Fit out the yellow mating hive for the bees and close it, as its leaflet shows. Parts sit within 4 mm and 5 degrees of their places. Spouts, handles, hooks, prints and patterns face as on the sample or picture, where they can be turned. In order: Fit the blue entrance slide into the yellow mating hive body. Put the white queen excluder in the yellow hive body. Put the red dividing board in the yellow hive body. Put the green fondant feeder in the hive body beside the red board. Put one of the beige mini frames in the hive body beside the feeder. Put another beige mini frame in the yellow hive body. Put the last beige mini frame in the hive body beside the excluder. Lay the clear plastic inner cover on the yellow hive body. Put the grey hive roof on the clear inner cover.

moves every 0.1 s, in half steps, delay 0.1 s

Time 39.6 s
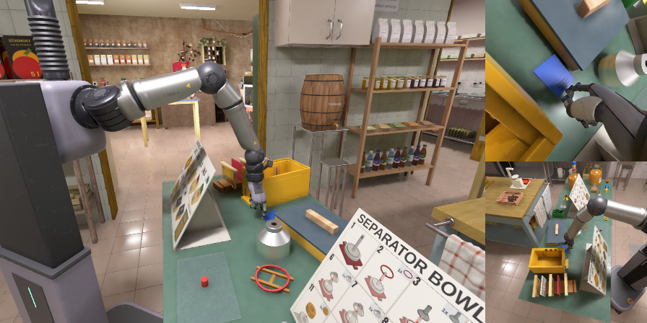C520 R507622457473586543537550422000t527566579i524592601m504534554r492532549e473507442

B508494500
Ri500500501 B508493500
B508493500
B507494500
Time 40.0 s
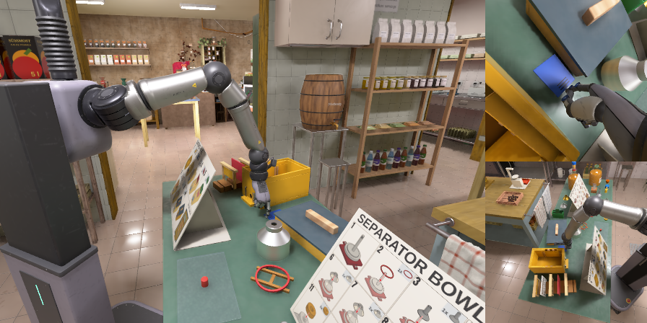C520 R511622459473586543537550422000t527566579i524592602m504534554r492532549e477507444

B507495500
Ri500501499 B506495500
B505495500
B504496500
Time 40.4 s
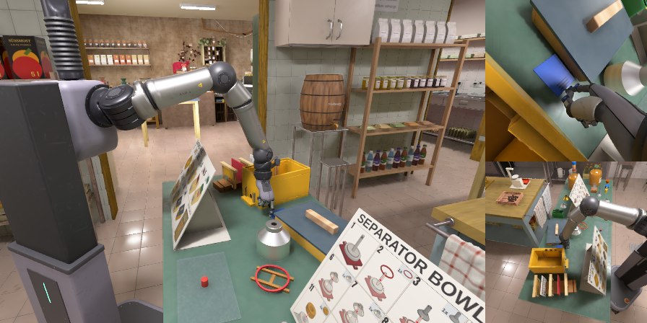C520 R514622461473586543537550422000t527566579i524592602m504534554r492532549e481507446

B503497500
hold
B502499500
B507494500
